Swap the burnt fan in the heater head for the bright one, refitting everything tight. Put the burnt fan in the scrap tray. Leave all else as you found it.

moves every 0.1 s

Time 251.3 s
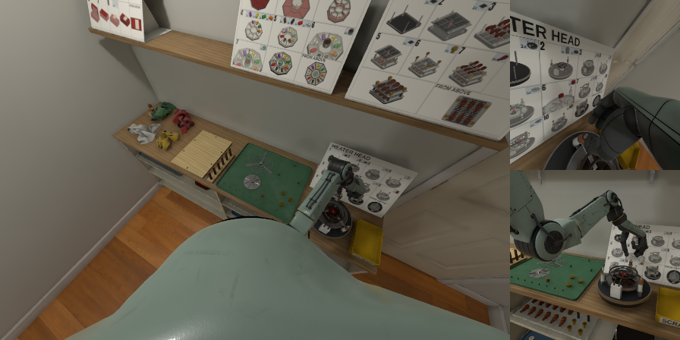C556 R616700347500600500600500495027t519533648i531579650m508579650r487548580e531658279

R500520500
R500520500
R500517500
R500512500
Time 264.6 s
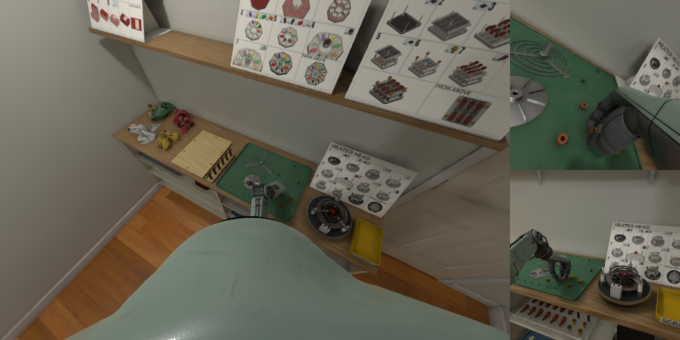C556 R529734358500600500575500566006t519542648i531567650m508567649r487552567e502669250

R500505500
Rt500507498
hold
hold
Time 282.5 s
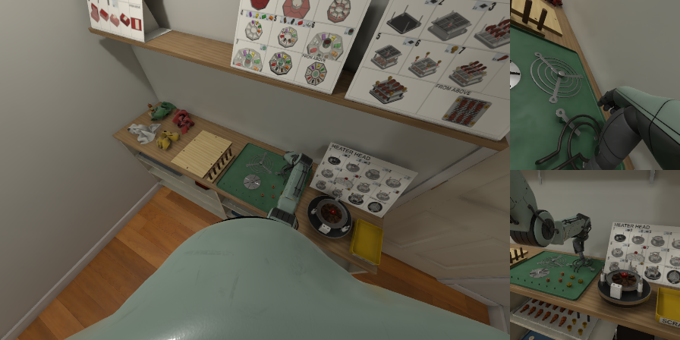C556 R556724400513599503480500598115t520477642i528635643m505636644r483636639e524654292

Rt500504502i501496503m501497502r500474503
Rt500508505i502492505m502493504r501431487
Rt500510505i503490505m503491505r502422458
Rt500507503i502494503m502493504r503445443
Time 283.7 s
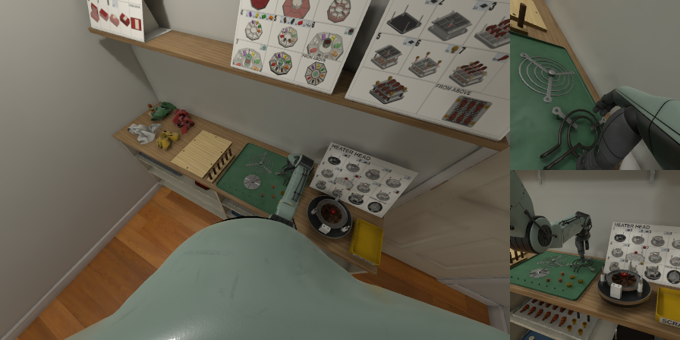C556 R559720394509600501500499600092t520504648i530612650m508616650r486548580e522657287

R519479471500530502500t500511500i500490500m500489500
R521478469500532502500t500511500i500490500m500489500
R522477467500534503500t500511500i500489500m500489500
R523476465500536503500t500511500i500489500m500489500
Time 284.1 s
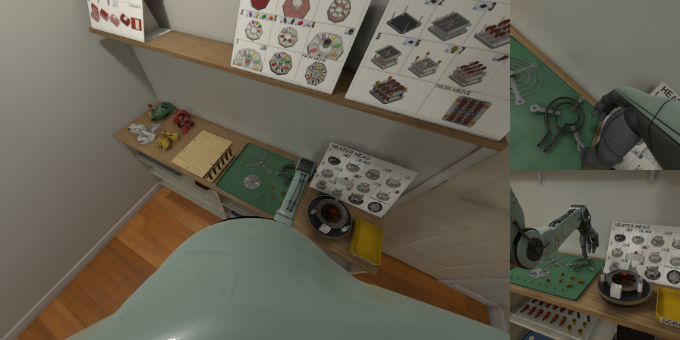C556 R568710380504600499548499588065t519517649i530599650m508602650r486548580e518662277

R524475464500536502500t500509500i500489500m500489500
R524475464501536501500t500508500i500489500m500489500
R524477464501537501500t500508500i500489500m500489500
R523479464501537501500i500495500m500489500
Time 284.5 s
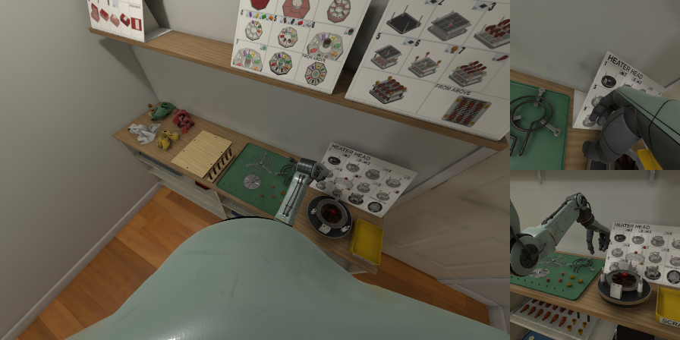C556 R579699364501600501587499549040t519527649i530585650m508588650r486548580e516664272

R523485465500536501500t500502500i500496500m500495500
R523491465499536501500t500498500i500499500m500499500
R524496464498536500500t500505499i500494499m500498499r500500499
R524500464498536500500t500501500i500499500m500498500r500500499
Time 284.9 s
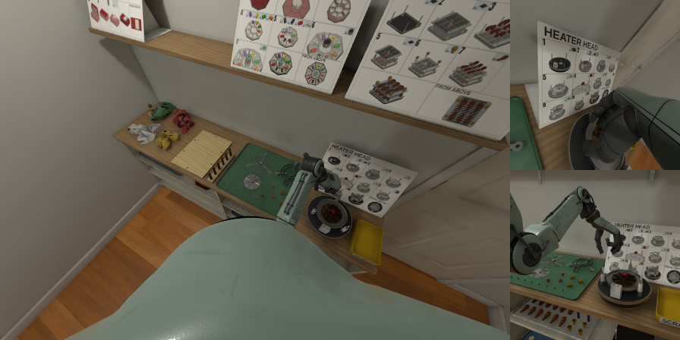C556 R589696348500600501600500497033t519530648i530581650m508583649r486548579e518664272

R523503465499537500500t500504499i500497499
R523504465499537500500t500498500i500502500m500501500r500500501
R522503467498534500500t500499500m500501500
R520503469498531500500t500499501m500500501
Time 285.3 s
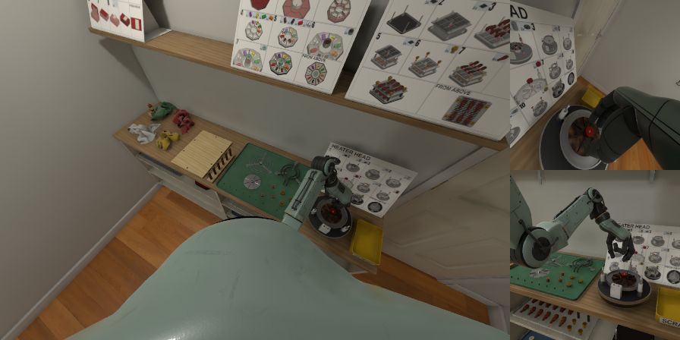C556 R599697333500600501584501446034t519530648i530582650m508583649r486548580e523662276

R516502476499525500500m500499500
R511501483499517500500m500499500
R506500491499509500500
hold
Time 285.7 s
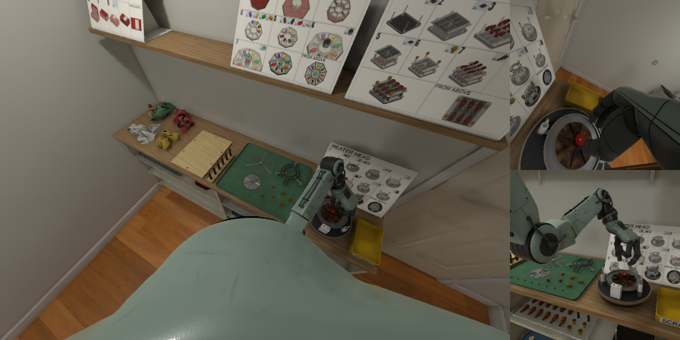C556 R603697327500600501570500429033t519530649i530582650m508582650r486548580e527660278

R500500500499501500500
hold
hold
R500508500
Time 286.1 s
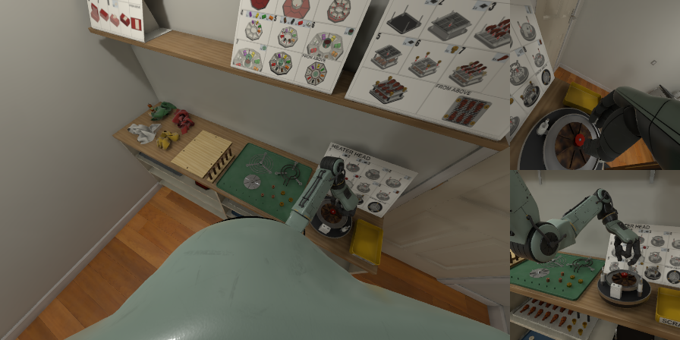C556 R603698327500600500570500429033t519530649i530582650m508582650r486548580e528659279

R500516500
R499523499
R499526499
R500524500
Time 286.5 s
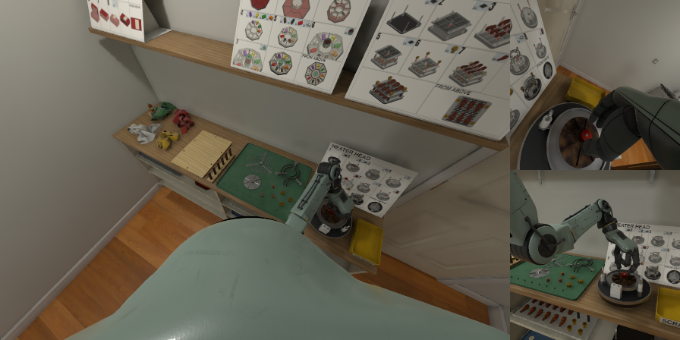C556 R603708327500600500570500429033t519530649i530582650m508582650r486548580e527660278

R500519500
R500514500
R500510500
R500505500
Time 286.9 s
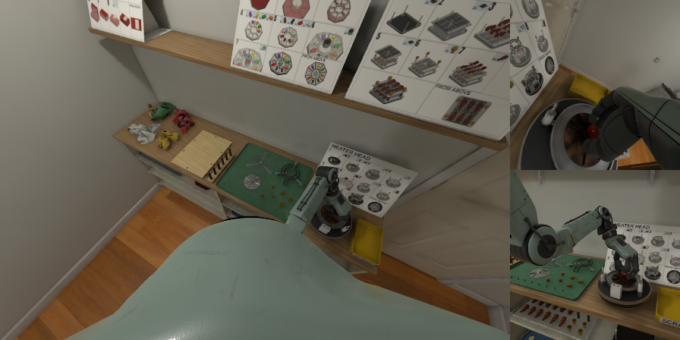C556 R603714327500600500570500429033t519530649i530582650m508582650r486548580e527660277

hold
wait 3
Rt500504500i500498500m500497500
R500500500500499500500t500506500i500496500m500495500
Rm500495500
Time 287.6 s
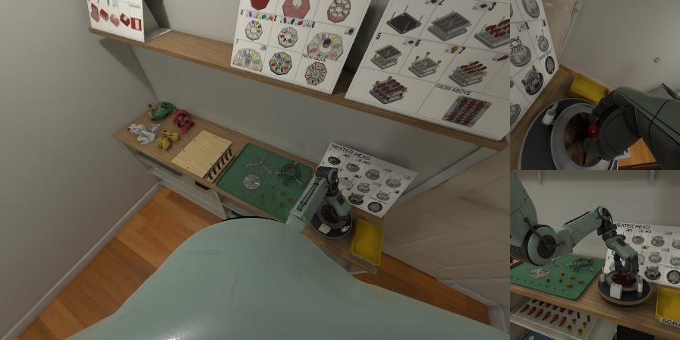C556 R603714327500600500570500429028t520533649i530580650m508580650r486548580e526661277

Rt500505500i500496500m500495500
Rt500499500i500496500m500495500
Ri500496500m500495500
R500500500500499500500i500496500m500500499
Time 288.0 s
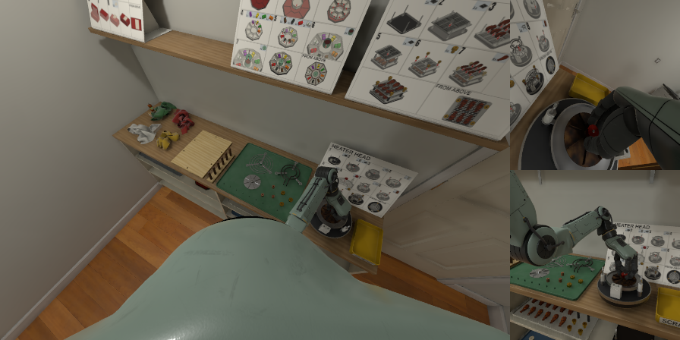C556 R603714327500600500571500429023t520534649i530575650m508575650r486548580e526661277

R500500500500497500500i500496500m500501499
R499500500500489500500i500496500
R499500500500480500500t500505499i500499500m500498500r500500499
R499500500500471500500t500509498i499498499m500496499r500500497
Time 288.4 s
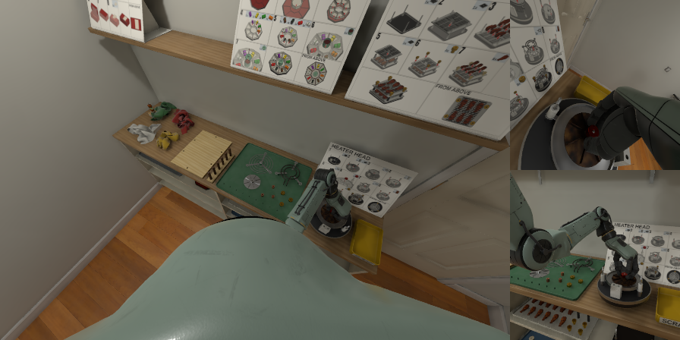C556 R603714327500600500581500442022t520533649i531573650m508576649r486548580e523663273

R499500499500464500500t501514497i499495498m500494498r500500496
R500500499500462500500t501514496i499493497m500494498r500500496
R500500499501463500500t500514496i499492497m500493498r500500496
R500500499501465499500r500500497
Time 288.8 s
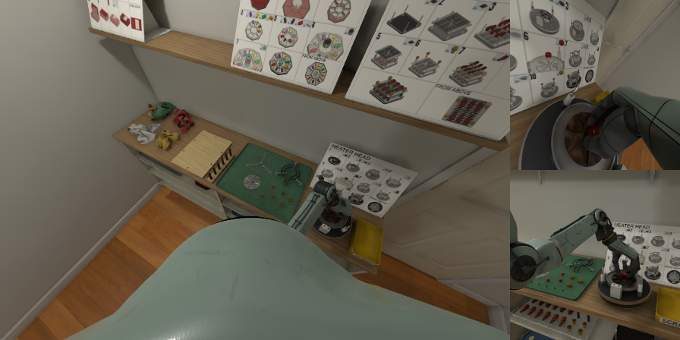C556 R603714327499600499600501493019t521536649i531574650m508574649r486548575e517667261

R500499499501467499500r500500497
R500499499501468500500r500501497
R500500499501470500500
R500500499501471499500r500501497
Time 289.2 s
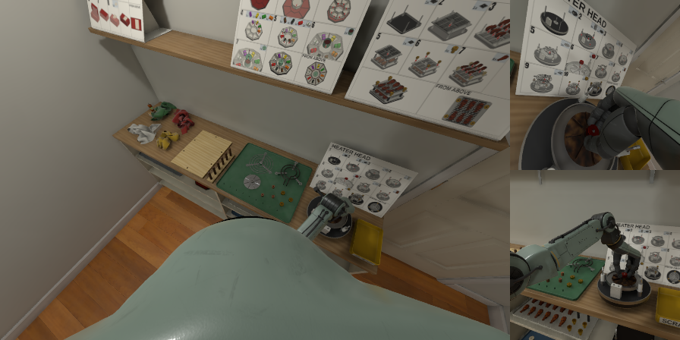C556 R602714327500600500592501540019t521536649i531574650m508574650r486549571e513668254

R500499499501471500500
R500499500500472500500r500501497
R500500500500472500500
R500500499501471500500
